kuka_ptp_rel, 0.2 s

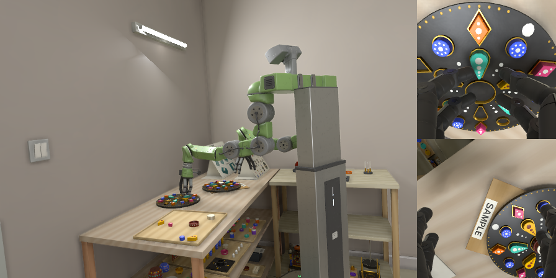R joints -19 -10 74 46 123 144 52, 495 -56 118, 0 0 -100, 0 100 0, 126, tips 18 -74 147, 18 74 147, -18 74 147, -18 -74 147. L joints 20 1 70 24 26 -107 -3, 547 406 54, 6 17 -98, -96 28 -1, 30, tips 18 23 147, 18 -23 147, -18 -21 146, -18 20 146. Torso joints 695. Base. Camera -940 1307 497, 80 -60 -7, -60 -80 -7

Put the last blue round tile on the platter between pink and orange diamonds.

L: PTP_REL {A1 3.57, A2 -6.54, A3 5.26, A4 3.28, A5 1.10, A6 -2.26, A7 -3.00}
L: GRIP(30.4)
L: SET_ring({ring_x 0.0, ring_y 1.1, ring_z 0.4})
